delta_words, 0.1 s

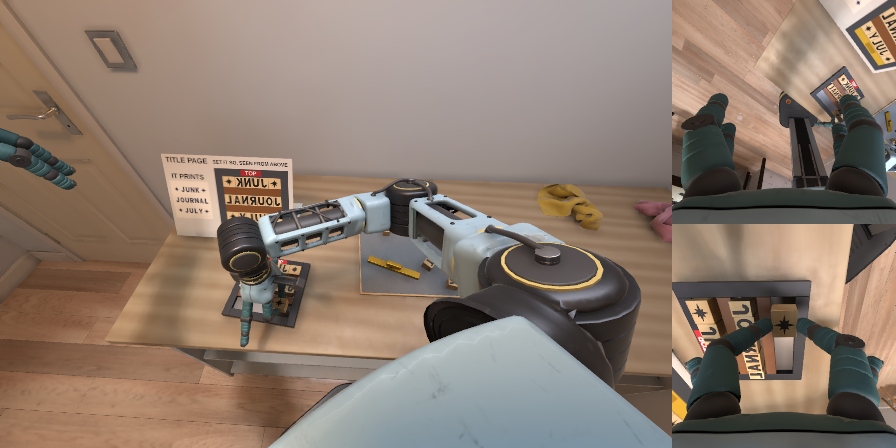R -147 536 221, 0 100 0, -17 0 -99, 21, tips 19 -18 131, 19 19 131, -19 94 114, -19 -94 114. L -437 219 235, 0 100 0, 81 0 59, 112, tips 19 66 131, 19 -66 131, -19 -66 131, -19 66 131. Base. Head -36 50. Camera 601, 0 77 64, 100 0 0

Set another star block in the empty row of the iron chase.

R down 13 away 2 close 15t500505499i500492497m500500500r500500500 L right 0 tipaway 0 B500500500
